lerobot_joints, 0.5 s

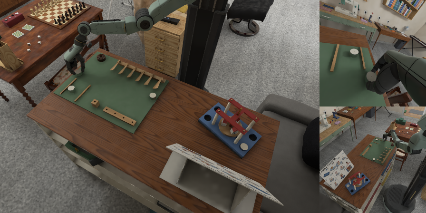R joints 58 51 41 23 -61 -20, 575 -607 916, 13 16 -98, 76 -65 0, 18, tips 19 31 149, 20 83 150, 8 53 79, -13 49 71. Torso joints 675. Base. Camera 1226 194 1851, -53 -20 -82, -38 92 2
{"j1.pos": 58.3, "j2.pos": 50.8, "j3.pos": 41.1, "j4.pos": 23.4, "j5.pos": -60.6, "j6.pos": -19.7, "grip.pos": 15, "thumb_x.pos": 19.4, "thumb_y.pos": 31.1, "thumb_z.pos": 148.6, "index_x.pos": 20.2, "index_y.pos": 83.1, "index_z.pos": 150.0, "middle_x.pos": 8.5, "middle_y.pos": 52.7, "middle_z.pos": 79.3, "ring_x.pos": -13.4, "ring_y.pos": 49.4, "ring_z.pos": 71.1, "t1.pos": 675.1, "forward.pos": 0.0, "left.pos": 0.0, "turn_left.pos": 0.0}

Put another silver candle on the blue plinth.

{"j1.pos": 56.2, "j2.pos": 42.7, "j3.pos": 61.4, "j4.pos": 20.2, "j5.pos": -71.2, "j6.pos": -12.7, "grip.pos": 2, "thumb_x.pos": 20.6, "thumb_y.pos": 38.3, "thumb_z.pos": 146.9, "index_x.pos": 21.1, "index_y.pos": 76.1, "index_z.pos": 148.8, "middle_x.pos": 8.5, "middle_y.pos": 53.7, "middle_z.pos": 77.4, "ring_x.pos": -13.4, "ring_y.pos": 50.7, "ring_z.pos": 68.7, "t1.pos": 675.1, "forward.pos": 0.2, "left.pos": 0.0, "turn_left.pos": 0.0}
